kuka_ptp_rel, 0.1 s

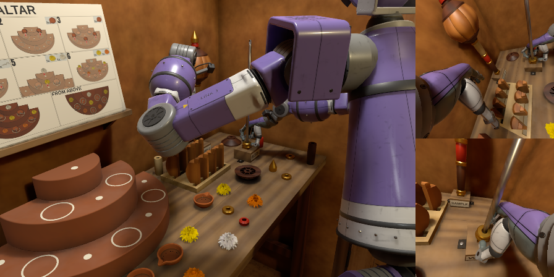R joints 83 -2 -76 44 61 -33 25, 610 150 59, -11 34 -94, 91 42 5, 29, tips 16 17 107, 16 78 108, 6 44 67, -10 42 59. L joints 29 62 15 117 60 -83 17, 456 398 262, 0 0 -100, -100 0 0, 96, tips 15 12 123, 21 -106 124, 4 -106 125, -13 -107 122. Torso joints 441. Base. Camera -549 451 562, 92 -11 -37, -12 -99 -2

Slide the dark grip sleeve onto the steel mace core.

R: PTP_REL {A1 0.31, A2 2.13, A3 0.69, A4 2.14, A5 0.64, A6 -1.01, A7 -0.29}
R: GRIP(30.3)
R: SET_middle({middle_x 0.0, middle_y 0.4, middle_z 1.7})
R: SET_ring({ring_x 0.0, ring_y -0.5, ring_z 1.9})
L: PTP_REL {A1 -0.05, A2 -0.01, A3 0.05, A4 -0.03, A5 0.02, A6 0.02, A7 -0.05}
